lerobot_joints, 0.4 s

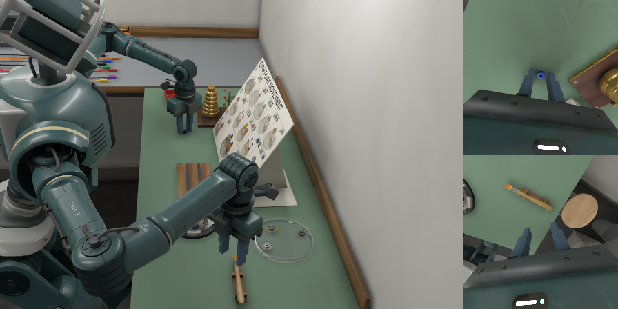R joints 96 75 -85 110 -85 100 1, 400 -369 141, 0 0 -100, 56 -83 0, 40. L joints 85 77 -97 114 85 -80 -24, 384 362 14, 0 -1 -100, 87 49 0, 26. Torso joints 332. Base. Camera 201 -1179 935, 18 82 -55, 98 -19 5
{"right_j1.pos": 95.7, "right_j2.pos": 75.3, "right_j3.pos": -84.9, "right_j4.pos": 110.1, "right_j5.pos": -84.8, "right_j6.pos": 99.5, "right_j7.pos": 1.3, "right_grip.pos": 36, "left_j1.pos": 85.3, "left_j2.pos": 77.1, "left_j3.pos": -97.0, "left_j4.pos": 113.9, "left_j5.pos": 84.7, "left_j6.pos": -79.6, "left_j7.pos": -23.6, "left_grip.pos": 24, "t1.pos": 331.9, "forward.pos": 0.0, "left.pos": 0.0, "turn_left.pos": 0.0}

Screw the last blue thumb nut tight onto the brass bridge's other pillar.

{"right_j1.pos": 95.7, "right_j2.pos": 75.3, "right_j3.pos": -84.9, "right_j4.pos": 110.1, "right_j5.pos": -84.8, "right_j6.pos": 99.5, "right_j7.pos": 1.3, "right_grip.pos": 36, "left_j1.pos": 85.3, "left_j2.pos": 77.1, "left_j3.pos": -97.1, "left_j4.pos": 113.9, "left_j5.pos": 84.6, "left_j6.pos": -79.5, "left_j7.pos": -23.7, "left_grip.pos": 6, "t1.pos": 331.9, "forward.pos": 0.0, "left.pos": 0.2, "turn_left.pos": 0.0}
